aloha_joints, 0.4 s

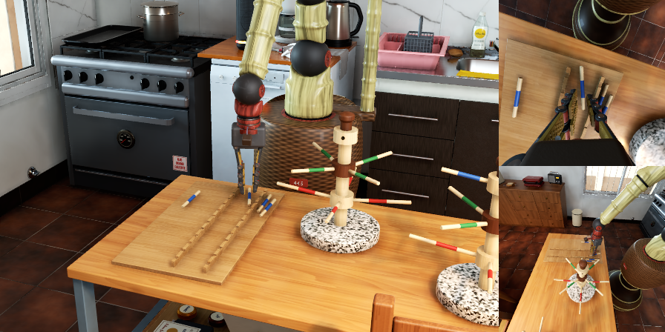R joints 12 6 42 101 0 31 155, 486 -97 58, -1 0 -100, -22 97 0, 20. Torso joints 177. Base. Camera 2093 287 795, -90 -21 -38, -23 97 0
[0.212, 0.099, 0.735, 1.767, 0.000, 0.543, 2.705, 0.15, 0.177, 0.000, 0.000, 0.000]

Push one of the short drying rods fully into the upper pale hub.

[0.213, 0.118, 0.755, 1.764, 0.007, 0.500, 2.698, 0.15, 0.177, 0.000, 0.000, 0.000]
